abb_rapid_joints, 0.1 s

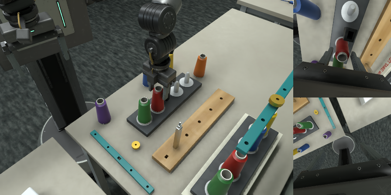R joints 130 12 -86 114 -84 40 -164, 382 -60 332, 0 0 -100, 0 -100 0, 110. L joints 115 34 -121 115 -67 12 91, 483 255 115, 0 0 -100, 97 23 0, 56. Torso joints 631. Base. Camera 924 -100 715, -55 38 -75, 57 82 0
T_ROB_R: MoveAbsJ [129.8,11.8,-85.9,113.9,-83.6,40.4,-164.1], vmax, fine, tool0;
T_ROB_R: g_MoveTo 110.0;
T_ROB_L: MoveAbsJ [115.4,33.8,-121.1,115.3,-66.6,12.1,91.4], vmax, fine, tool0;
T_ROB_L: g_MoveTo 56.0;
Set_torso [630.9];
Set_base [0.0,0.0,0.0];

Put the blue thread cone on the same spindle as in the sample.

T_ROB_R: MoveAbsJ [129.8,11.8,-85.8,114.1,-83.6,40.4,-163.9], vmax, fine, tool0;
T_ROB_L: MoveAbsJ [118.1,33.6,-121.5,115.6,-66.7,14.4,91.7], vmax, fine, tool0;
Set_base [0.1,0.0,0.0];
